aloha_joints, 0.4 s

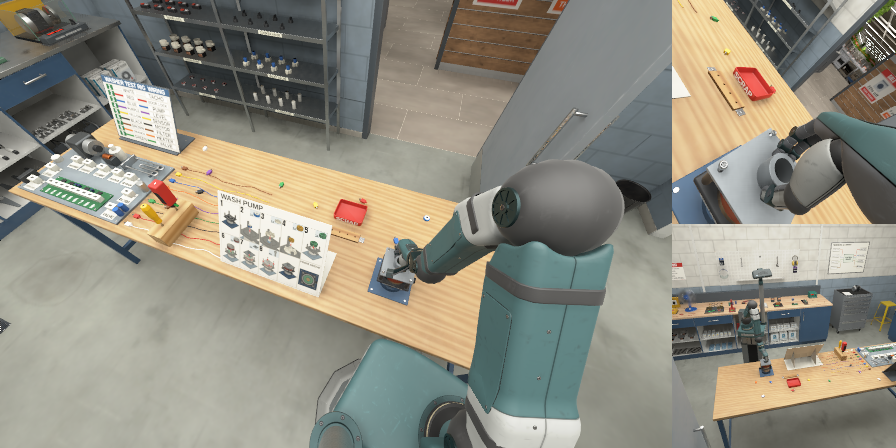R joints -33 36 136 -28 0, 415 248 159, 0 0 -100, 84 54 0, 33, tips 15 20 124, 25 67 125, 6 68 125. Torso joints 825. Base. Head 35 56. Camera -2 214 915, 46 32 -83, 57 -82 0
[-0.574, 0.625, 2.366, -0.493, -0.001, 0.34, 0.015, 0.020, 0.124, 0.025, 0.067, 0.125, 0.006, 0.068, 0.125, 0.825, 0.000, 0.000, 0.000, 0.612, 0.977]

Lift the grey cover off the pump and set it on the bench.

[-0.574, 0.624, 2.366, -0.493, -0.001, 0.18, 0.019, 0.058, 0.110, 0.021, 0.047, 0.118, 0.005, 0.050, 0.118, 0.825, 0.000, 0.000, 0.000, 0.611, 0.976]
